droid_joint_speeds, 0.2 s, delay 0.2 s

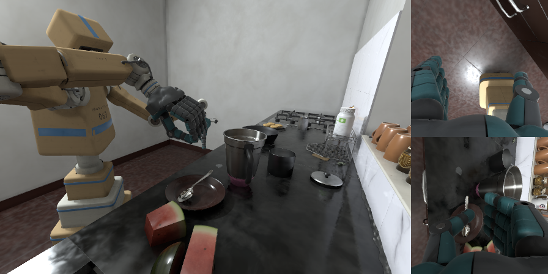R joints 17 99 139 64 -78 94, 490 -400 1024, 66 -20 -73, 56 -52 65, 21, tips 0 -25 180, 43 22 183, 14 22 183, -14 22 183, -43 22 183. L joints 51 15 66 17 -112 99, 653 241 764, 0 0 -100, 0 -100 0, 156, tips 0 97 180, 43 -93 183, 14 -93 183, -14 -93 183, -43 -93 183. Torso joints 396. Camera 402 -983 1201, 21 93 -31, 98 -21 3

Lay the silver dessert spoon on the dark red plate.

[0.40, -0.34, 0.02, 0.21, -0.30, -0.38, 0.69, 0.000, 0.000, 0.000, 0.000, 0.000, 0.000, 0.000, 0.000, 0.000, 0.000, 0.000, 0.000, 0.000, 0.000, 0.000, 0.00, 0.00, 0.00, 0.00, 0.00, 0.00, 0.00, 0.000, 0.000, 0.000, 0.000, 0.000, 0.000, 0.000, 0.000, 0.000, 0.000, 0.000, 0.000, 0.000, 0.000, 0.000, 0.000]
